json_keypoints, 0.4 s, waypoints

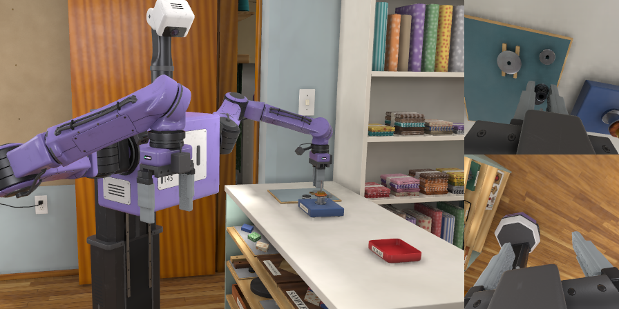R 414 -355 232, 0 0 -100, 0 -100 0, 94. L 190 690 64, 0 -1 -100, 75 -66 0, 23. Base. Camera 1087 -1041 506, -59 79 -17, 80 61 1
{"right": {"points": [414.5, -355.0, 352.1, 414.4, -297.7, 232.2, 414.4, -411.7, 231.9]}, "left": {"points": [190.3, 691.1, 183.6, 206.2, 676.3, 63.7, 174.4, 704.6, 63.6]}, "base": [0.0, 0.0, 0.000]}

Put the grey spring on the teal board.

{"right": {"points": [414.8, -355.6, 351.7, 414.7, -298.4, 231.8, 414.7, -412.4, 231.6]}, "left": {"points": [189.8, 690.9, 140.9, 202.0, 680.2, 20.8, 177.5, 702.0, 20.9]}}
